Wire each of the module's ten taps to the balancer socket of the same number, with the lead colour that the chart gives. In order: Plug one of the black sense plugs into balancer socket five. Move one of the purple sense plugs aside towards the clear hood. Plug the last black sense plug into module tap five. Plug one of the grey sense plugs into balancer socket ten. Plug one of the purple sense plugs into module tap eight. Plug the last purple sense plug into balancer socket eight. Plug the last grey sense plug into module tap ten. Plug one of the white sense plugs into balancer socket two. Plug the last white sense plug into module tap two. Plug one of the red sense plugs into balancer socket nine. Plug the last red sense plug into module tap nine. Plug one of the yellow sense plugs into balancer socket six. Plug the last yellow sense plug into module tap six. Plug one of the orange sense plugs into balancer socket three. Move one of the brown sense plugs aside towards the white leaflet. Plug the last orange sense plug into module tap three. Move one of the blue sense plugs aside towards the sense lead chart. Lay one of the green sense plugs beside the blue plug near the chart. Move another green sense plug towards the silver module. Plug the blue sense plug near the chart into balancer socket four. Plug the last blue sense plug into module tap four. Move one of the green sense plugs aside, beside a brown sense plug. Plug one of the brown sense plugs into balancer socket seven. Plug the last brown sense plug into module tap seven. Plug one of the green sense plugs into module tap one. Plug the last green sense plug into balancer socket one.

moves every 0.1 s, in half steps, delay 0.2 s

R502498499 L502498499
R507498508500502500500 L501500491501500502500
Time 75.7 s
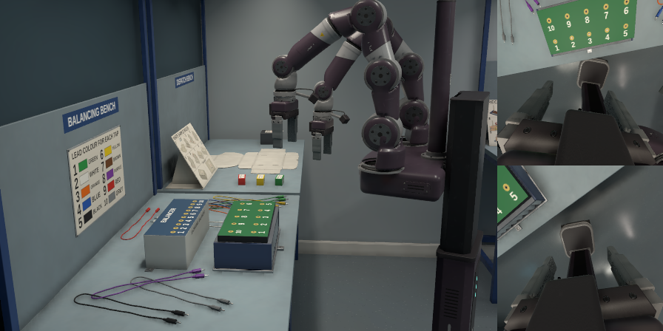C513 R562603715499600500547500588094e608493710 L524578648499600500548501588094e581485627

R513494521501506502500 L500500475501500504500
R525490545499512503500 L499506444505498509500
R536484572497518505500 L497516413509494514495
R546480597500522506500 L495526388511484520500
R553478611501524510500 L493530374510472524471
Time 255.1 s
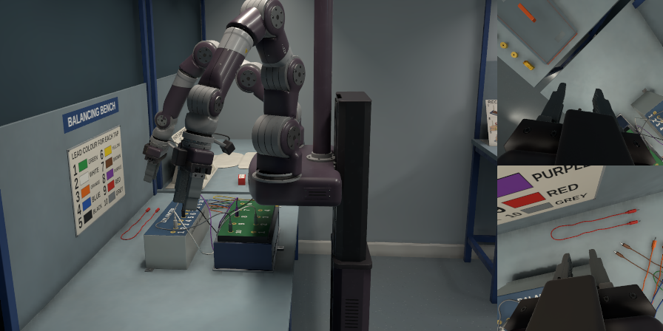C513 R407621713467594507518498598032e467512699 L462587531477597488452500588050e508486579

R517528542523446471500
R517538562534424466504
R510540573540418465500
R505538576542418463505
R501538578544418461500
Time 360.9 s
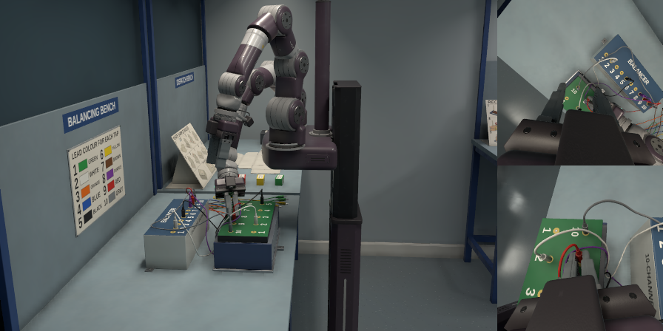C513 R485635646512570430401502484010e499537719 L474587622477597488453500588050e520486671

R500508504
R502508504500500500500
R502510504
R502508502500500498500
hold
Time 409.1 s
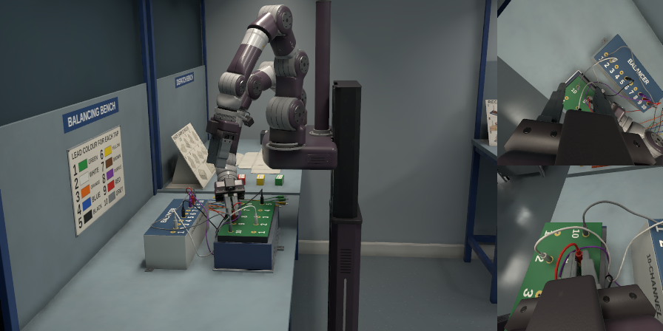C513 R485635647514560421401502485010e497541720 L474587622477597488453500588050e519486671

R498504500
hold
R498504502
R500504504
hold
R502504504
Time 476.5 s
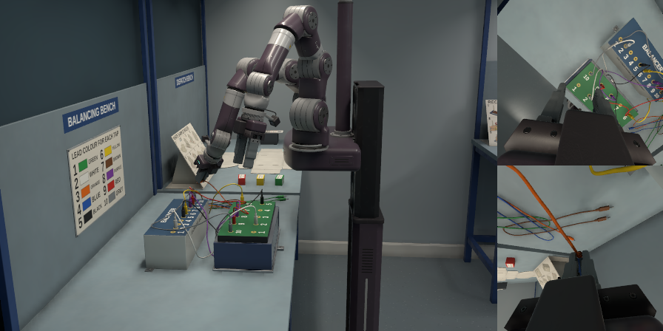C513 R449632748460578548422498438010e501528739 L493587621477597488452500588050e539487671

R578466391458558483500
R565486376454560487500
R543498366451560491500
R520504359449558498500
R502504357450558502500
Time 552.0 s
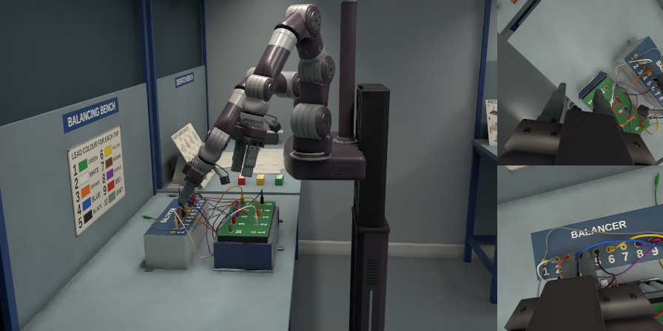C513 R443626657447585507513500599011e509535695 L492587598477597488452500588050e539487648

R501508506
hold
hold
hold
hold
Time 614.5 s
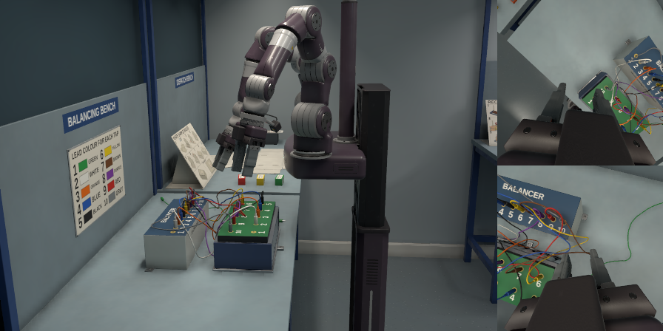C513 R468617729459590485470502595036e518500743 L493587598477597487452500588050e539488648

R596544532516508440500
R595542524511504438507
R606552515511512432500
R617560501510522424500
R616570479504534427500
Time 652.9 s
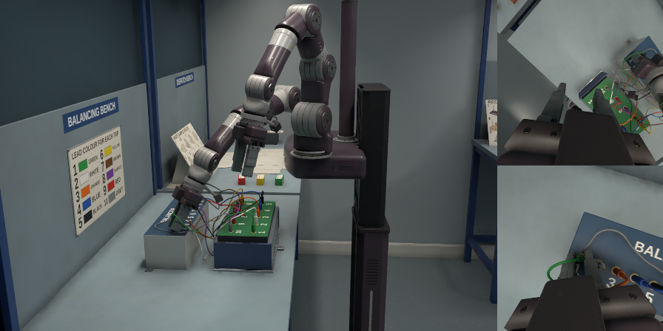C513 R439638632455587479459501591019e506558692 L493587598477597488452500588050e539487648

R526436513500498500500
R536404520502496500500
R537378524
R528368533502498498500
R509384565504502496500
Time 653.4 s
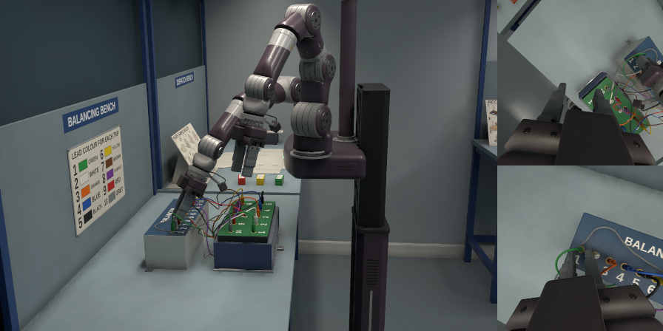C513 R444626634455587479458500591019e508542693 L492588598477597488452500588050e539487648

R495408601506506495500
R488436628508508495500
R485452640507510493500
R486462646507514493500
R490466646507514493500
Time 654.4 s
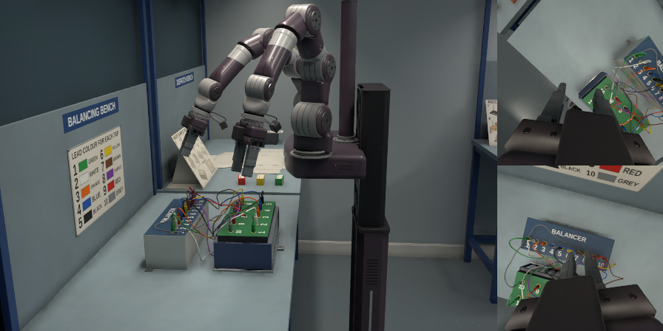C513 R442592690459591490470497595019e515501726 L493587598477597488452500588050e539487648

R526468646503518494500
R534470645503518494503
R542472642503520492508
R551478639503520492500
R559484636501522494504
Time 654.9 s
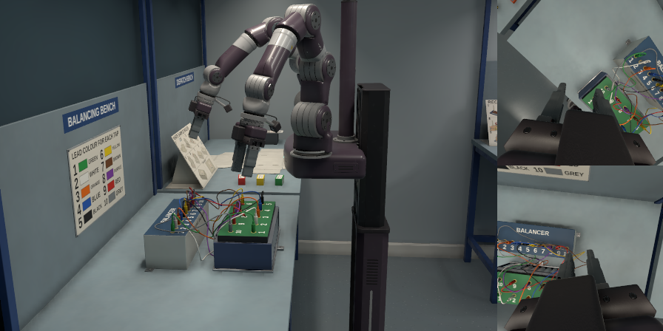C513 R447584727463593498484496599025e524492743 L493587598477597488452500588050e538487647

R569490633501524494500
R578492630501524494506
R586496624501526494500
R593500619499528494505e548486517
R601504612499530494500
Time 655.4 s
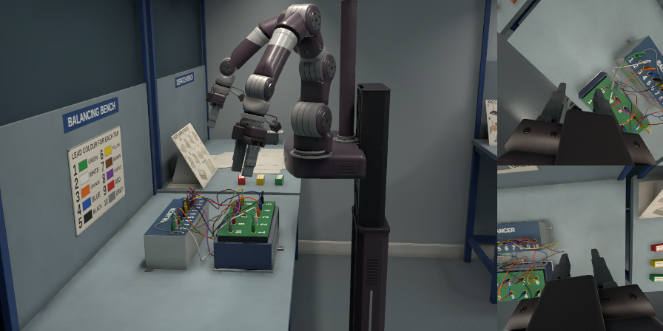C513 R462580762468595504503497600040e537486754 L493587598477597488452500588050e538487648

R604506607499532494505
R608508603499536494500
R609508601500540496500
R609510601500542496500
R607512601500542496500
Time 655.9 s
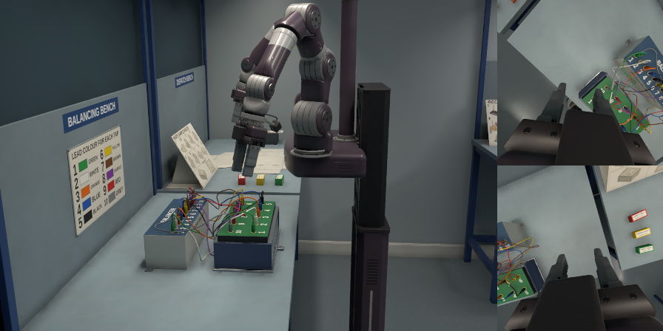C513 R485581788473596509526499597050e550484756 L493587598477597488452500588050e538486647

R597512600500540496500
R583512596500536498500
R557508576502528498500
R534504553502518496500
R515500527
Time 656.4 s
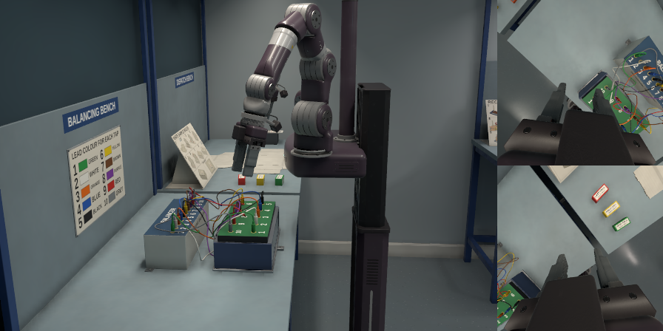C513 R513584815478596515560501580050e552485761 L493587598477597488452500588050e538486647

hold
hold
hold
hold
hold
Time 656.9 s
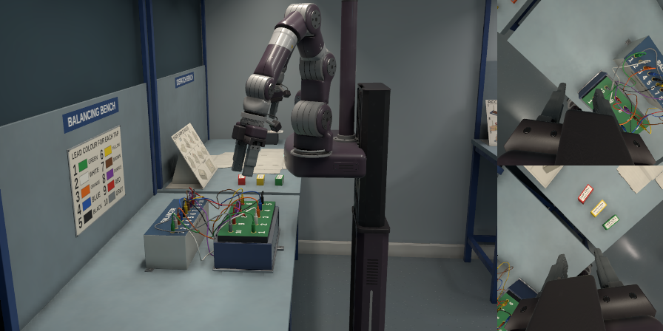C513 R517585822481597517566500575050e551485764 L493587598477597488452500588050e538486647

hold
R498500498
hold
hold
hold
hold
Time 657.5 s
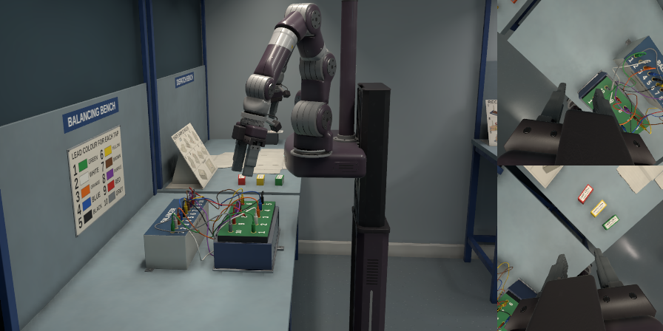C513 R517585822481597517566500575050e551485764 L493587598477597488452500588050e538486647

hold
hold
hold
hold
hold
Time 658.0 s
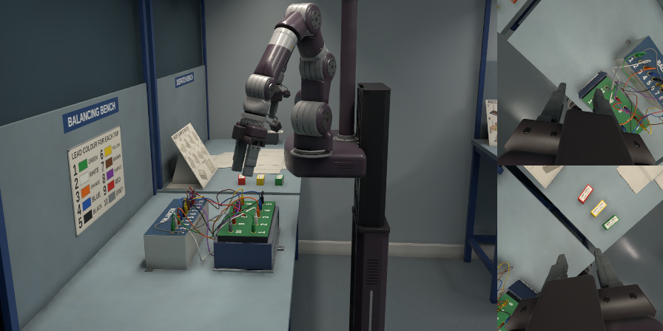C513 R517585822481597517566500575050e551485764 L493587598477597488452500588050e538486647

hold
hold
hold
hold
hold
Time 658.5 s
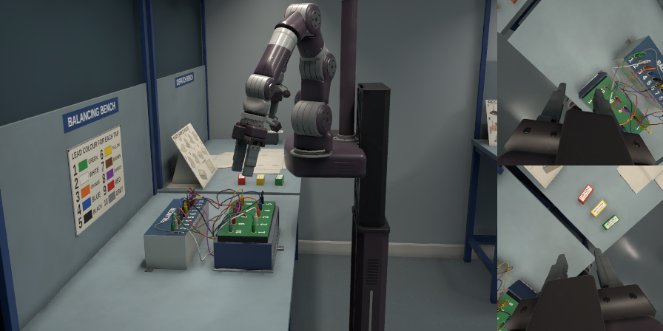C513 R517585822481597517566500575050e551485764 L493587598477597488452500588050e538486647

done
